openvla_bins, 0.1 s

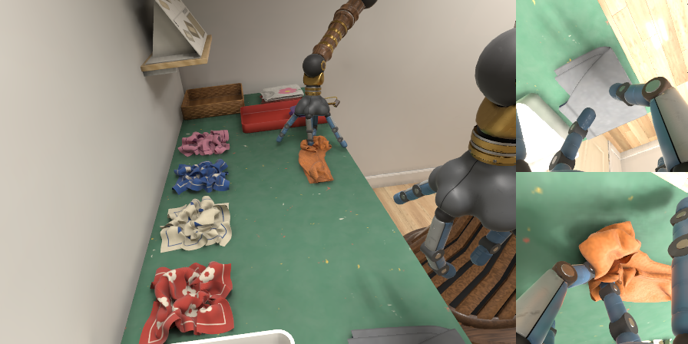R 203 -112 1316, 1 95 30, -36 29 -89, 0, tips 0 -15 182, 125 0 173, 1 4 181, -128 0 171. L 302 130 502, 10 85 52, 94 -25 21, 35, tips 0 27 179, 146 0 157, 0 -27 179, -146 0 158. Base. Camera 644, -10 -84 -52

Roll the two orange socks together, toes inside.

127 127 126 140 128 124 0 128 128 128 128 128 128 128 128 128 129 128 129 128 128 128 128 128 128 46 128 128 128 128 128 128 128 128 128 128 128 128 128 128 128
